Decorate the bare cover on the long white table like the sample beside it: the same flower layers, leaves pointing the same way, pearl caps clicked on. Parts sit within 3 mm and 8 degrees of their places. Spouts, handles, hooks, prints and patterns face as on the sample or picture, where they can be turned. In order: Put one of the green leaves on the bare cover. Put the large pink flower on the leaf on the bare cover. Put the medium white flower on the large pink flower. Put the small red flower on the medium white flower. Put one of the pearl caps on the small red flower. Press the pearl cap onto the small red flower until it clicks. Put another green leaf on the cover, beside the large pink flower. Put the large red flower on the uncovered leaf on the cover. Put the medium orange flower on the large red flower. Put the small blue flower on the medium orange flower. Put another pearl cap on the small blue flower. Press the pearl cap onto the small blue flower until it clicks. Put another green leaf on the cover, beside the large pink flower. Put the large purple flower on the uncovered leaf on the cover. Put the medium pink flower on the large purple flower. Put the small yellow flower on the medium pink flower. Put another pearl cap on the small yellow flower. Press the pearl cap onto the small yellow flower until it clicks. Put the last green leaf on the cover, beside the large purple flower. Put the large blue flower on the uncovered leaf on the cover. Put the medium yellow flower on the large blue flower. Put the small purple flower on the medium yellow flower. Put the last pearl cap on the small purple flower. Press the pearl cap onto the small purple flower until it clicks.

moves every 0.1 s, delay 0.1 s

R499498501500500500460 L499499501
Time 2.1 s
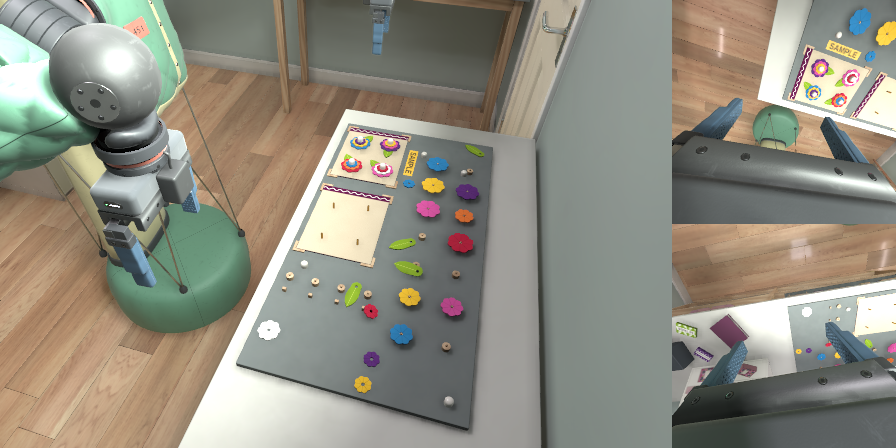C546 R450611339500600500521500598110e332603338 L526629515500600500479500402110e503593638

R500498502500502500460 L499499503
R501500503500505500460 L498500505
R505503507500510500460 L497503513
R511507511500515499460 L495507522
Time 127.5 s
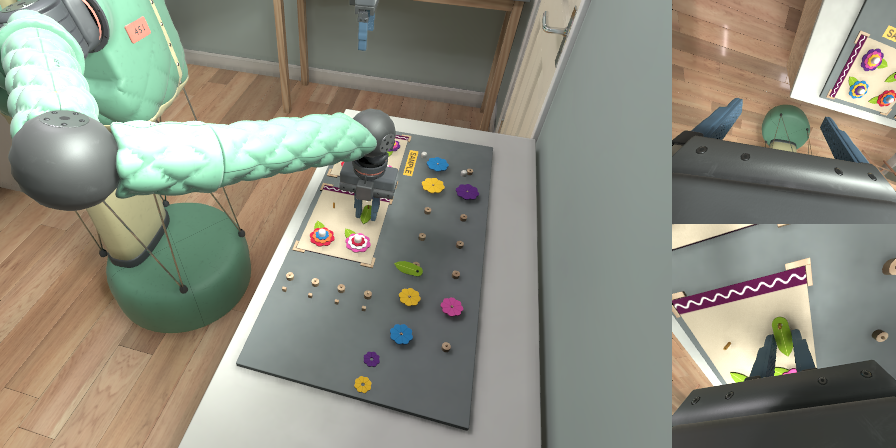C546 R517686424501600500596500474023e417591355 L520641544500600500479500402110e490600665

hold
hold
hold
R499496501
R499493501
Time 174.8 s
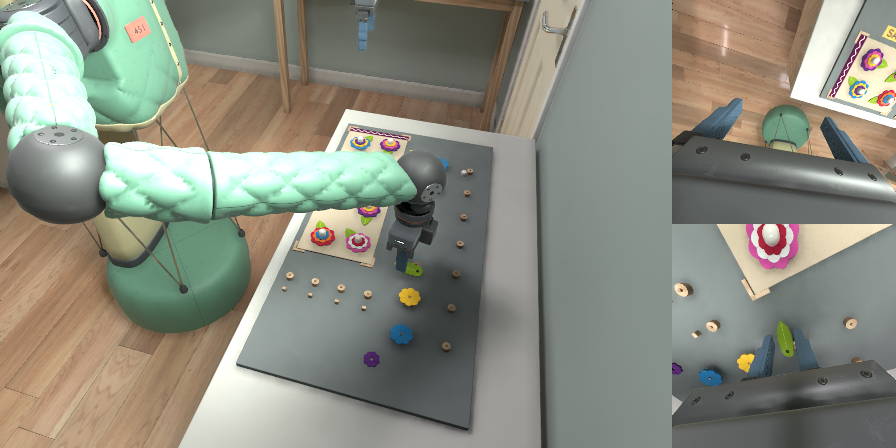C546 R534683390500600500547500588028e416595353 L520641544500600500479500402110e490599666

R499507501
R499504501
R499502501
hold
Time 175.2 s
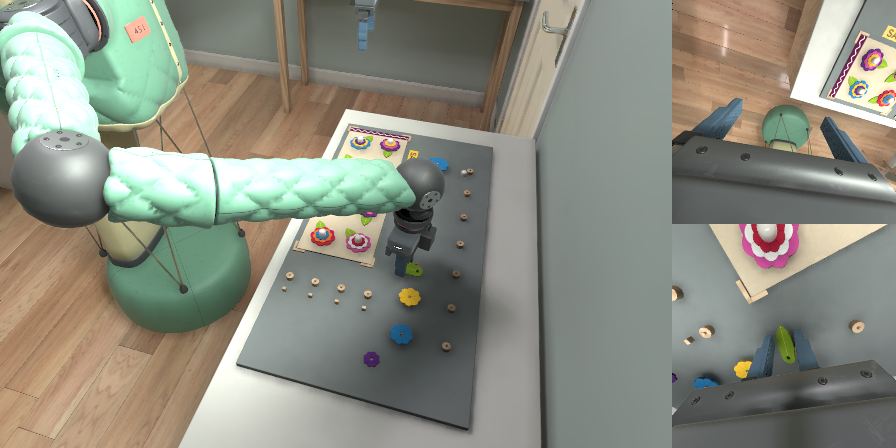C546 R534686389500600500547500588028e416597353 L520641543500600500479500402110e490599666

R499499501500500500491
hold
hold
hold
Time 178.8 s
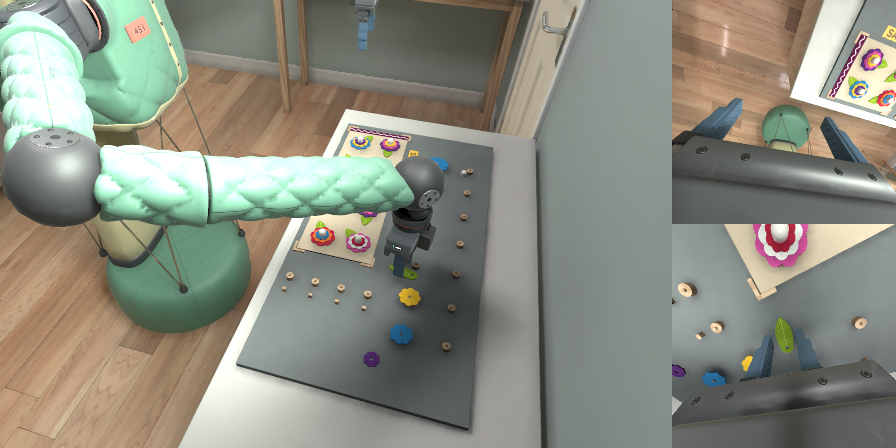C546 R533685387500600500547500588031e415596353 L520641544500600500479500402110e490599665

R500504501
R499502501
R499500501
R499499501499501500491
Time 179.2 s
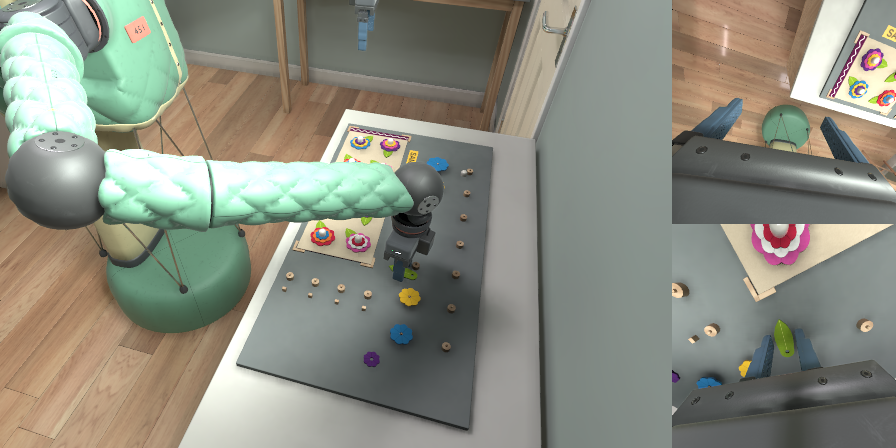C546 R533687387500600500547500588031e415597353 L520641543500600500479500402110e490599666

hold
R499498501500500500500
hold
hold
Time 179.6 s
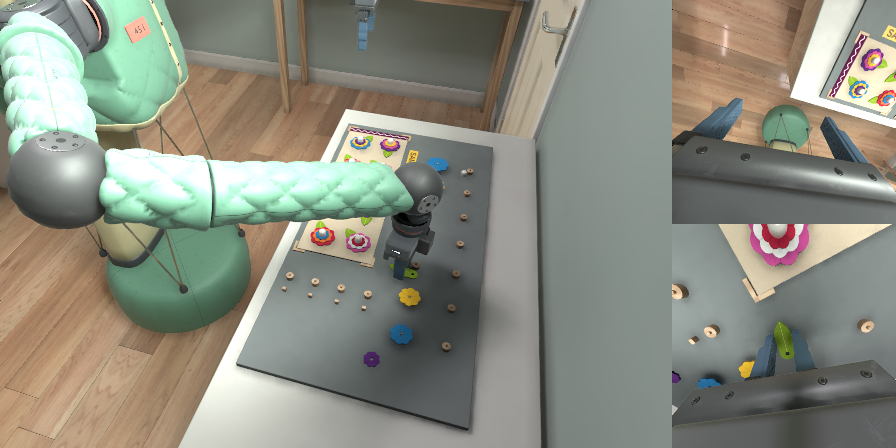C546 R533687387500600500547500588023e415597353 L520641544500600500479500402110e490599666

R499495501
R499492501
R499488501
R499485502500501500500
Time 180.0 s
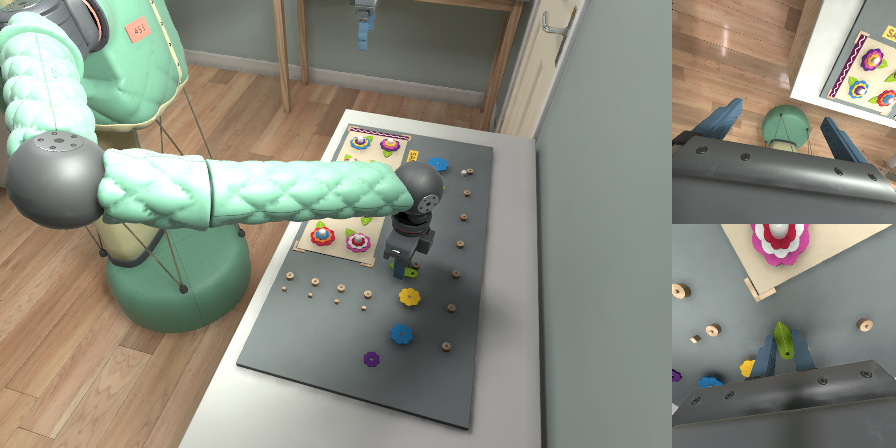C546 R533685387500600500547500588023e414596353 L520641543500600500479500402110e490599666

R498482503500505500500
R497482504500510500500
R493486508500514500500
R490490512500518500500e503496502
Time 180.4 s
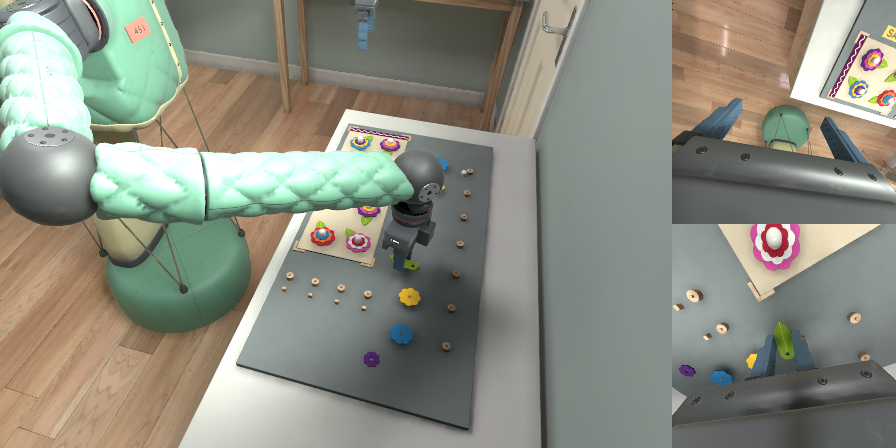C546 R532679388500600500555500583023e413594352 L520641544500600500479500402110e490599666

R487494515500520500500e503496502
R486496515500520500500
R485499516500519500500
R485499517500520500500
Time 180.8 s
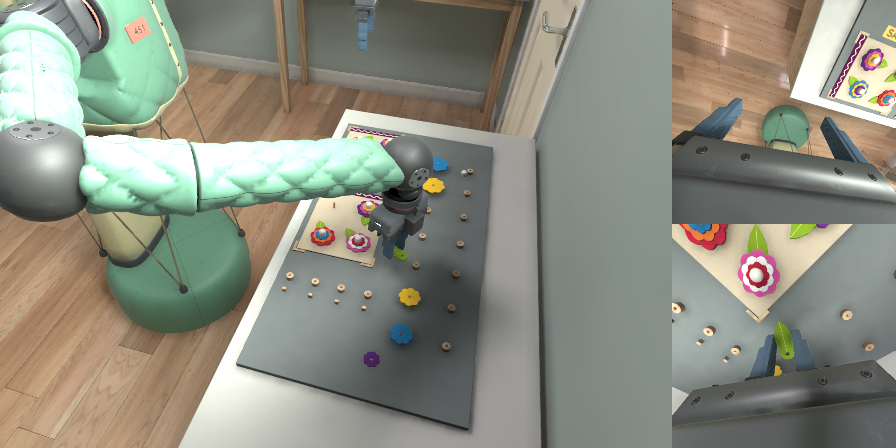C546 R527678393500600500574500567023e411592351 L520641544500600500479500402110e490600665

R485499517500520500500
R485498517500520500500
R485498517500520500500e504499502
R485498517500519500500e504498502
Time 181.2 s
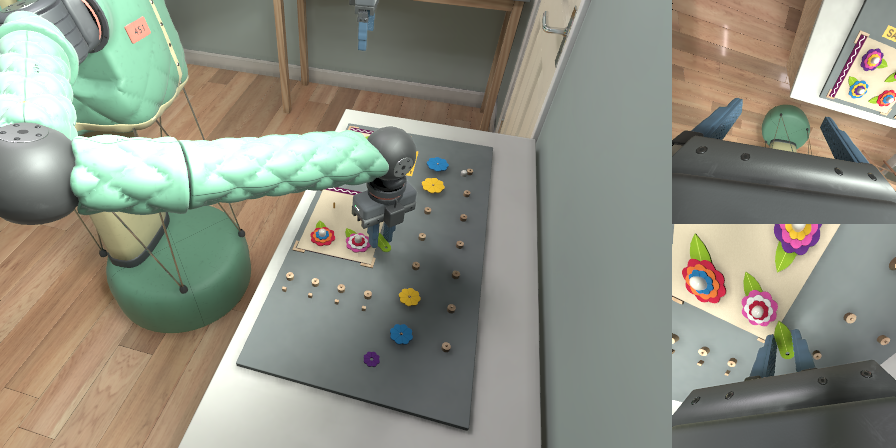C546 R521678401500600500592500540023e408591350 L520641543500600500479500402110e490600665

R485498517500520500500e504499502
R485498516500520500500e502499501
R485498516500520500500
R485498516500519500500
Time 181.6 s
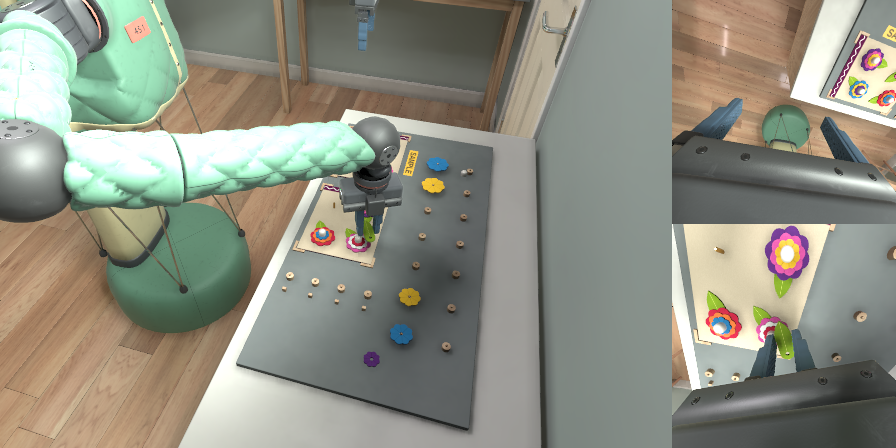C546 R515678407500600500599500511023e406590349 L520641544500600500479500402110e490600665

R485499517500519500500
R486498517501520500500
R486498517501520500500
R485498517500520500500
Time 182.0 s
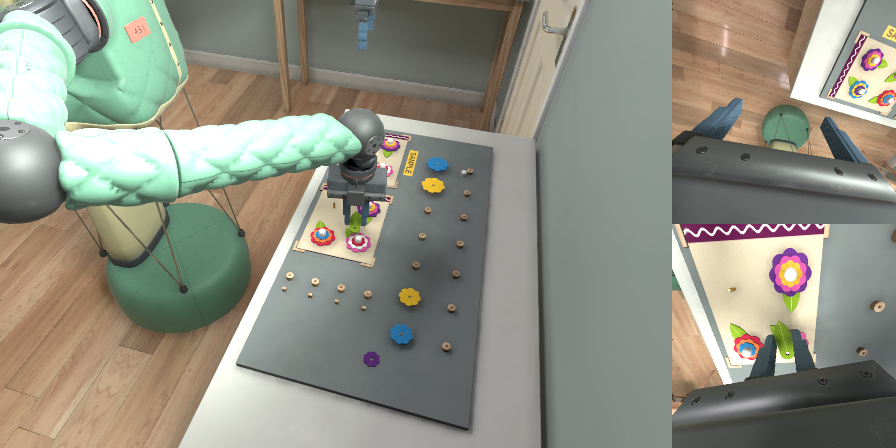C546 R510678413500600500599500486023e405590349 L520641544500600500479500402110e490600665

R485499517500520500500e506498503
R485498516500520501500e506497503
R486499516500520501500e507500503
R487500515500519500500e505500502
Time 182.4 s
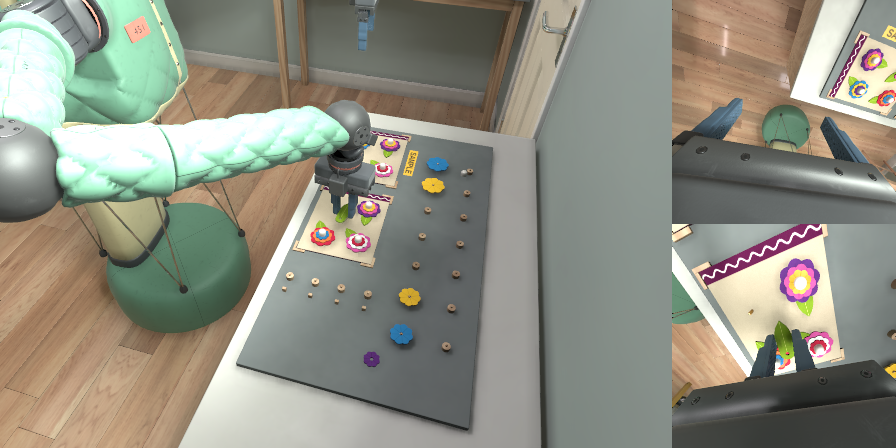C546 R503678421500600500589500455023e404589349 L520641544500600500479500402110e490600665

R490500512500519500500
R493500508500519500500
R496501505500515500500
R498501502500510500500
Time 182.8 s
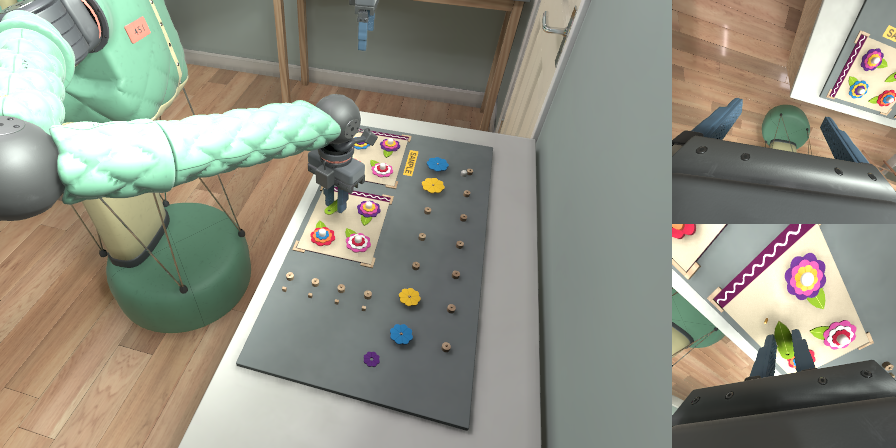C546 R499678425500600500574500432023e404589349 L520641544500600500479500402110e490600665

hold
hold
R499498501
hold
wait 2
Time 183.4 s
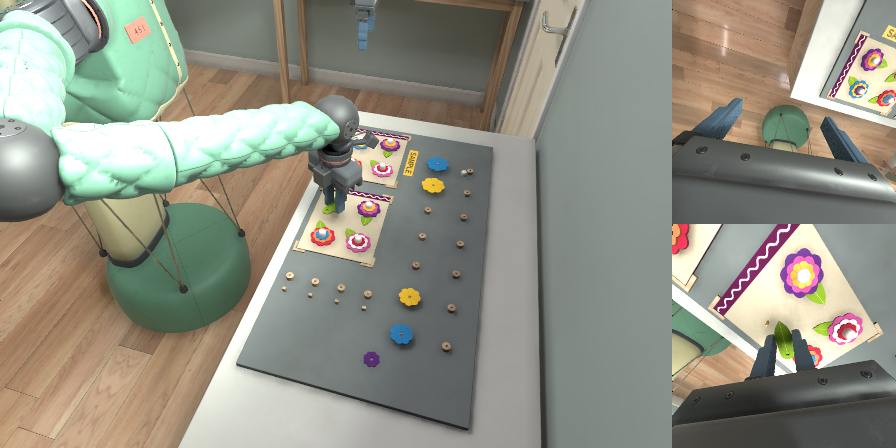C546 R499679425500600500570500428023e404589349 L520641544500600500479500402110e490600665

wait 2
R501499508
R504500515
R506501521500501500500
R507502522
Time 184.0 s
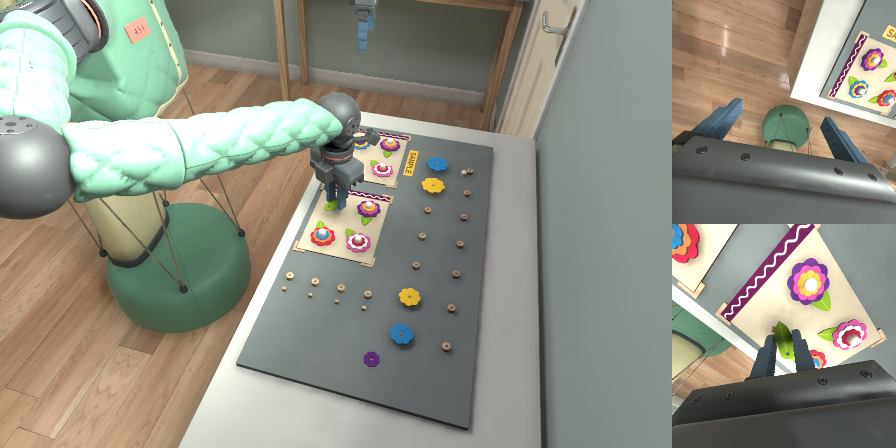C546 R501680430500600500569500428023e409589351 L520641544500600500479500402110e490600665

R505503519e522498511
R503504513
R501503507
R500503503
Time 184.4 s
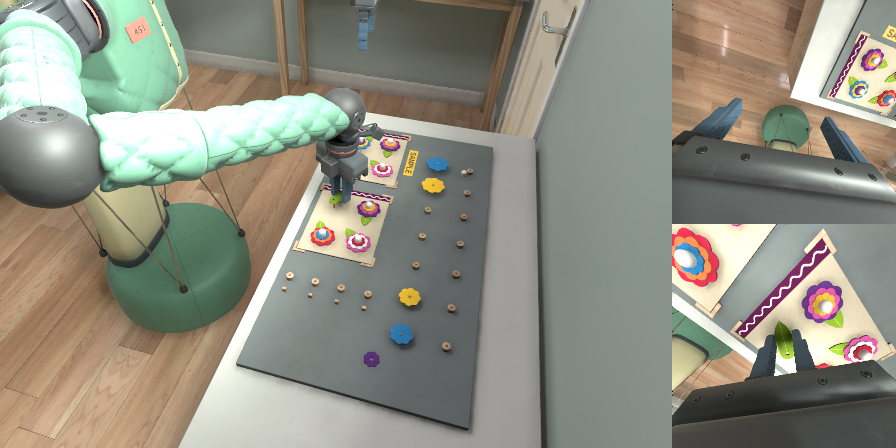C546 R503682436500600500569500428023e414588353 L520641544500600500479500402110e490600665

R499503500
R499502500
R499502500
R499502501
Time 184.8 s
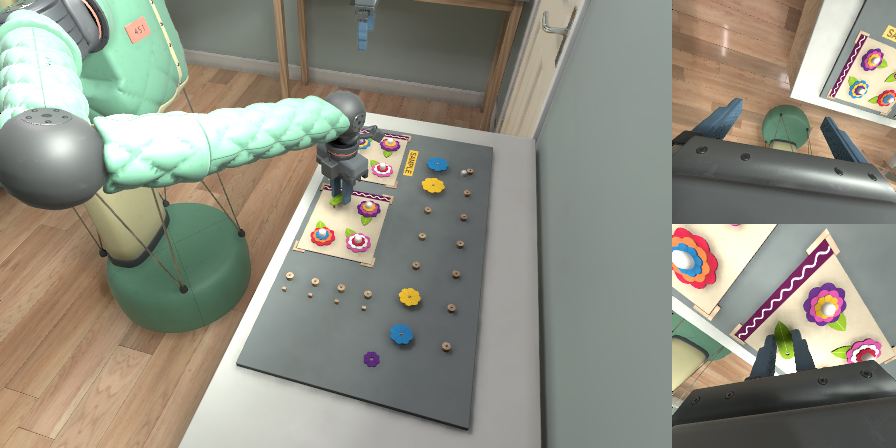C546 R503683436500600500569500428023e415589354 L520641544500600500479500402110e490600665

R499502501
R499503500
R499504500
R499504500500500500508
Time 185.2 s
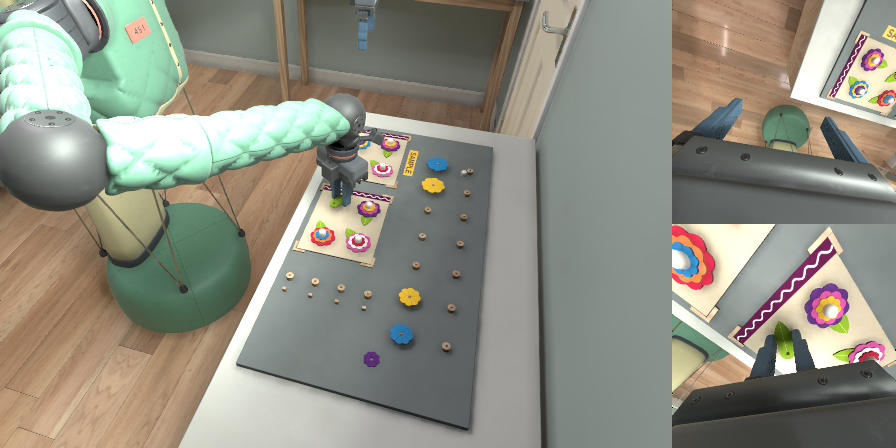C546 R503685436500600500569500428023e415590354 L520641544500600500479500402110e490600665

hold
hold
hold
hold
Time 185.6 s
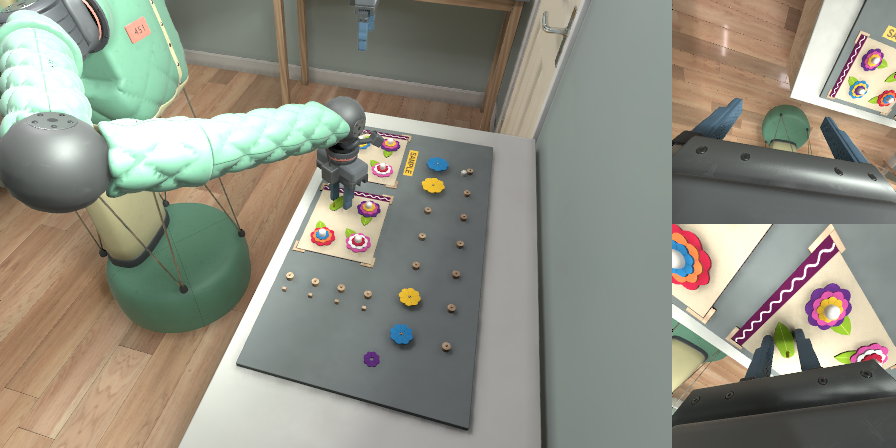C546 R503686436500600500569500428031e415590354 L520641544500600500479500402110e490600665

hold
hold
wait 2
R499496501
R499493501
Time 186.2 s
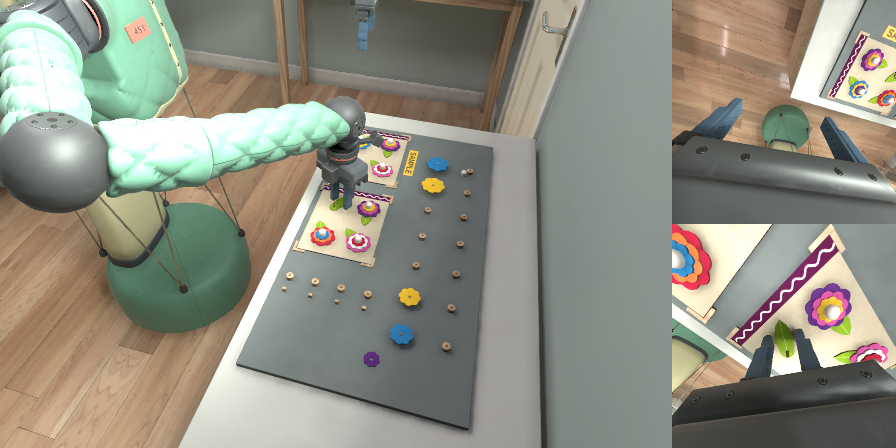C546 R503686436500600500569500428031e415590354 L520641544500600500479500402110e490600665

R499489501
R500487501
R504486503500499499500
R510486506500498499527
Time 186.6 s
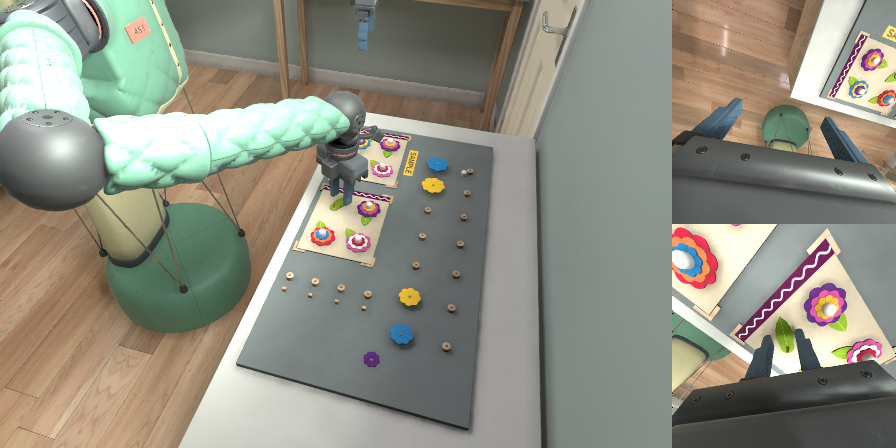C546 R503682436500600500569500428031e415589354 L520641544500600500479500402110e490600665

R521488513500497500500
R532491519500496500500e537494523
R540495524500496500500
R545497526500496500500
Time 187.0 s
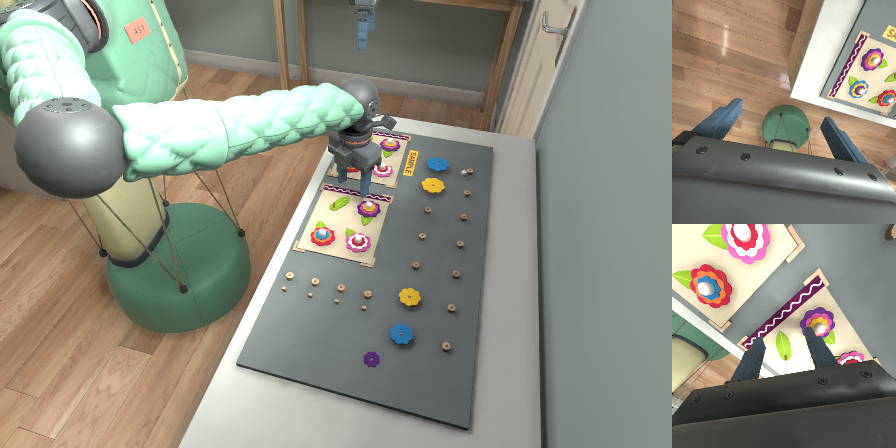C546 R514678442500600500572500431058e426586361 L520641544500600500479500402110e490600665

R548499528500495500500
R548498527500495499500
R547498527499496499500
R548498527500496499500e545506542
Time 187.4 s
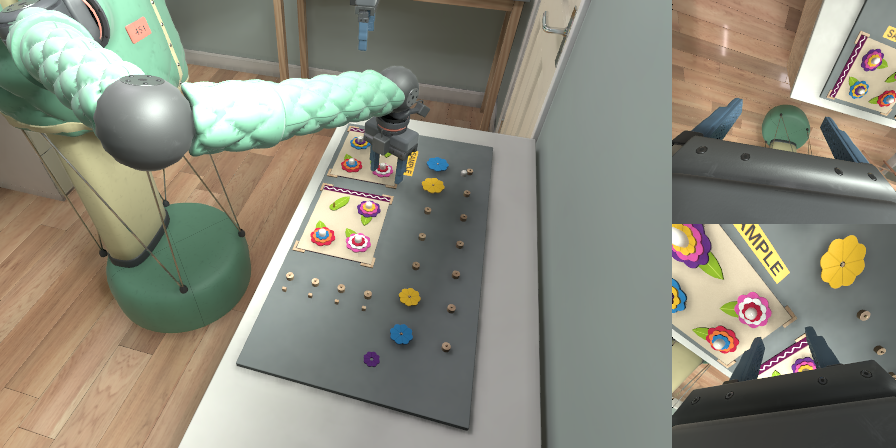C546 R534678453500600500577500436058e444588375 L520641544500600500479500402110e490600665

R548498527500495499500
R546498526500495499500
R539501523500496500500
R532502518500496499500
